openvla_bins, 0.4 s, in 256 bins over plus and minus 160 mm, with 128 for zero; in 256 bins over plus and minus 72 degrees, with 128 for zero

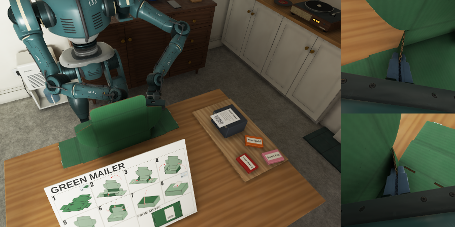R -280 123 979, -29 95 7, -92 -30 24, 2. L -86 54 1060, -8 100 3, -100 -8 3, 2. Base. Camera 1688, 4 -67 -74

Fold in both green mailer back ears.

132 129 127 128 135 136 1 127 128 128 128 125 125 1 128 128 128
